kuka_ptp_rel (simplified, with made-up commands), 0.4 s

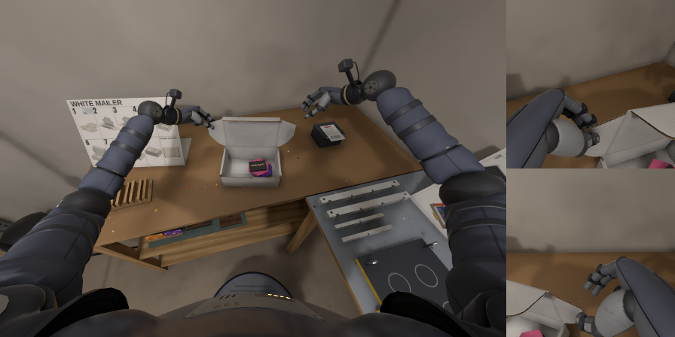R joints 64 44 -49 83 77 -58 41, 674 -190 273, 1 61 -79, 100 -2 0, 34, tips 15 23 124, 23 72 125, 6 72 125, -10 40 66, -22 39 59. L joints 49 34 -34 74 75 -55 28, 689 175 195, 0 -71 -71, -100 0 0, 0, tips 13 -42 124, 22 -54 125, 5 -53 125, -10 -43 56, -22 -42 51. Torso joints 746. Base. Head 1 52. Camera 125 1 631, 62 1 -79, 1 -100 0

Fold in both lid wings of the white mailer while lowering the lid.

R: PTP_REL {A1 -5.58, A2 -2.82, A3 1.90, A4 -5.32, A5 4.30, A6 6.72, A7 -5.94}
R: GRIP(35.4)
L: PTP_REL {A1 0.00, A2 -0.03, A3 0.09, A4 -0.37, A5 0.27, A6 0.01, A7 -0.40}
